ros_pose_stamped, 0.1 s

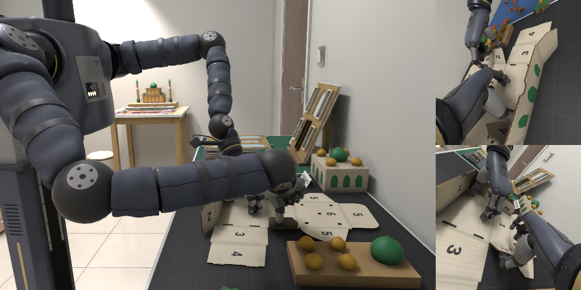R 594 -102 39, 11 26 -96, 17 95 28, 40, tips 15 9 115, 15 84 116, 6 43 74, -10 41 66, -22 39 60. L 500 -7 17, 1 0 -100, -69 73 -1, 71, tips 14 -2 125, 23 -89 125, 6 -88 125, -10 -41 65, -21 -40 58. Base. Camera 532 -797 378, -12 96 -24, 99 11 -2
right_pose: {position: {x: 0.5941, y: -0.1017, z: 0.0390}, orientation: {x: 0.092, y: 0.985, z: 0.137, w: 0.045}}
right_gripper: {position: 0.0399}
right_thumb: {thumb_x: 0.0150, thumb_y: 0.0089, thumb_z: 0.1150}
right_index: {index_x: 0.0148, index_y: 0.0843, index_z: 0.1160}
right_middle: {middle_x: 0.0057, middle_y: 0.0434, middle_z: 0.0740}
right_ring: {ring_x: -0.0096, ring_y: 0.0407, ring_z: 0.0658}
right_little: {little_x: -0.0217, little_y: 0.0386, little_z: 0.0598}
left_pose: {position: {x: 0.5003, y: -0.0067, z: 0.0167}, orientation: {x: -0.370, y: 0.929, z: -0.002, w: 0.003}}
left_gripper: {position: 0.0714}
left_thumb: {thumb_x: 0.0143, thumb_y: -0.0018, thumb_z: 0.1245}
left_index: {index_x: 0.0229, index_y: -0.0890, index_z: 0.1254}
left_middle: {middle_x: 0.0059, middle_y: -0.0876, middle_z: 0.1247}
left_ring: {ring_x: -0.0096, ring_y: -0.0405, ring_z: 0.0650}
left_little: {little_x: -0.0212, little_y: -0.0397, little_z: 0.0580}
base: {forward: 0.0000, left: 0.0000, turn_left: 0.000}

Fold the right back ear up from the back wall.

right_pose: {position: {x: 0.6022, y: -0.0734, z: 0.0447}, orientation: {x: 0.049, y: 0.990, z: 0.113, w: 0.063}}
right_gripper: {position: 0.0392}
right_thumb: {thumb_x: 0.0144, thumb_y: 0.0092, thumb_z: 0.1147}
right_index: {index_x: 0.0148, index_y: 0.0836, index_z: 0.1165}
right_middle: {middle_x: 0.0057, middle_y: 0.0434, middle_z: 0.0744}
right_ring: {ring_x: -0.0097, ring_y: 0.0407, ring_z: 0.0659}
right_little: {little_x: -0.0215, little_y: 0.0386, little_z: 0.0598}
left_pose: {position: {x: 0.4986, y: -0.0038, z: -0.0014}, orientation: {x: -0.369, y: 0.930, z: 0.003, w: -0.001}}
left_gripper: {position: 0.0716}
left_thumb: {thumb_x: 0.0146, thumb_y: -0.0037, thumb_z: 0.1249}
left_index: {index_x: 0.0232, index_y: -0.0899, index_z: 0.1256}
left_middle: {middle_x: 0.0061, middle_y: -0.0900, middle_z: 0.1257}
left_ring: {ring_x: -0.0096, ring_y: -0.0405, ring_z: 0.0652}
left_little: {little_x: -0.0205, little_y: -0.0398, little_z: 0.0573}
